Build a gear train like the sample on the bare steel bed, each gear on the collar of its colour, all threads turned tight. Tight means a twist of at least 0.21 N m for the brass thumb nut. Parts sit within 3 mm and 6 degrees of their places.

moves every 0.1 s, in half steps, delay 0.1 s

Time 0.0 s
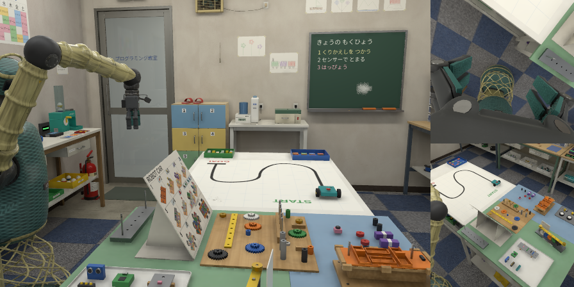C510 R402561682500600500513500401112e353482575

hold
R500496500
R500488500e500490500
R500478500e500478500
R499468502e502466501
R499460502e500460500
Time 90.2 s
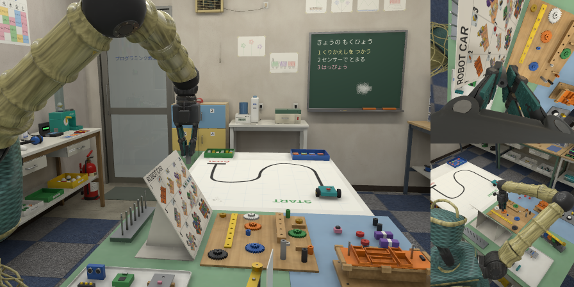C510 R474559547501600500599499489012e455469433

R374466524e476456518
R371478525e478456526
R371492525e478456536
R375516522e483460547
R383538521e490466558
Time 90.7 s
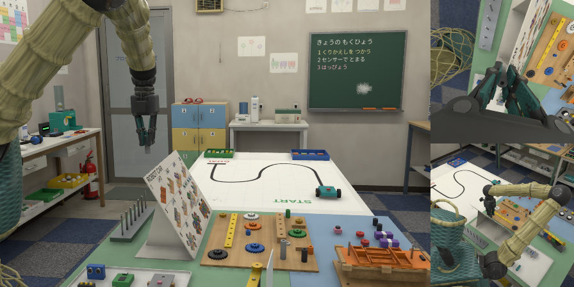C510 R437554553501600500599499489012e447454441

R404562518e501476568
R423582514e510486576
R446594510e517498579
R465598506e523508578
R481594504e525514572
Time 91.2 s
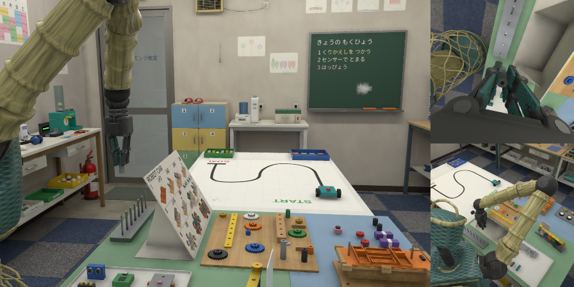C510 R418576556500600499599499489012e449451462

R490586501e523518566
R496578499e521520559
R497570501e520520554
R500560500e516520549
R500550500e514516540
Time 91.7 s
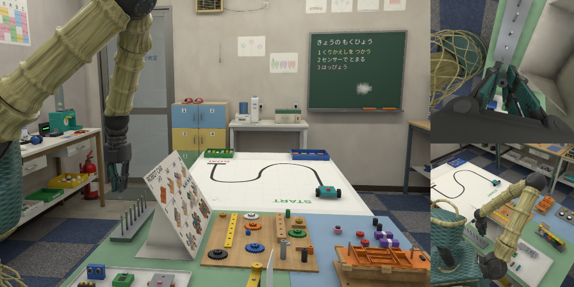C510 R417596557500600500599500489012e455456478

R498540499e511514534
R498532499e510514528
R500522500e506510521
R500516500e503508514
hold
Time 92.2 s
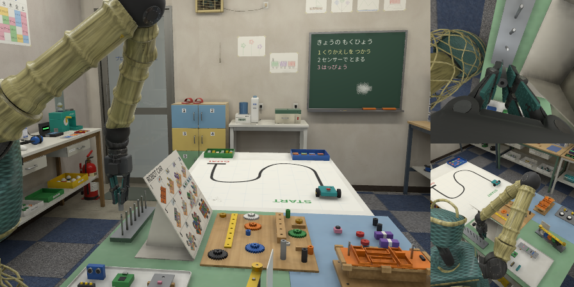C510 R417605556500600500599500489012e457459485

hold
R499500502
hold
R500500500
hold
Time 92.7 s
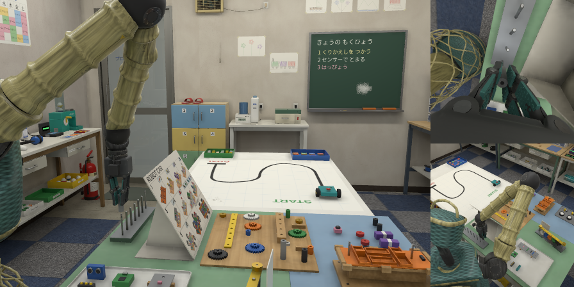C510 R417605557500600500599500489012e457459486

hold
hold
hold
R498504499
R498510499
R499512502
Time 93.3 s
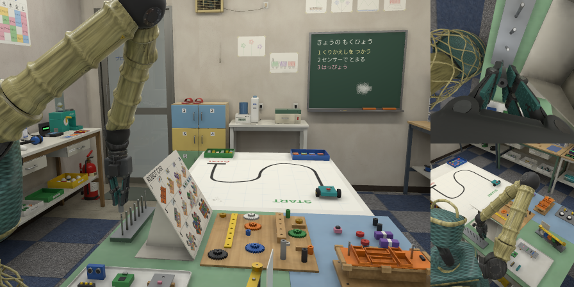C510 R417606556500600500599500489012e457459486

R499510502
R500510500
R500510500
R500508500
hold
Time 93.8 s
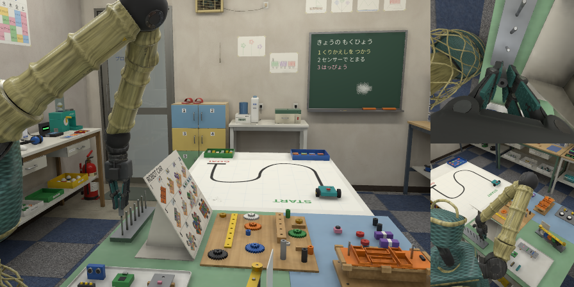C510 R417609556500600500599500489012e458461489

hold
hold
R499520502e509514516
R499542502e517526533
R500552500e517532540
R500548500e513530538
